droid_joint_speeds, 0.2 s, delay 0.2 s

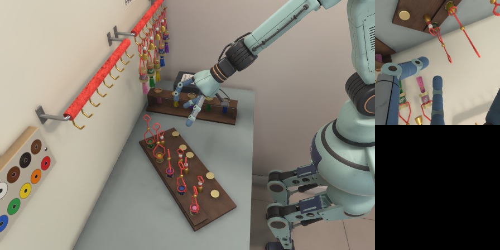R joints -9 10 118 -64 -6 27, 554 115 984, 68 22 -70, 43 66 62, 92, tips 0 -25 147, 97 55 127, -21 12 147. Torso joints 210. Base. Camera 379 804 1564, 16 -70 -69, -97 -23 0

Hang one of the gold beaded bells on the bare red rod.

[0.09, 0.04, 0.08, -0.61, -0.61, 0.93, 0.35, 0.000, 0.000, 0.000, 0.000, 0.000, 0.000, 0.000, 0.000, 0.000, 0.000, 0.000, 0.000, 0.00]
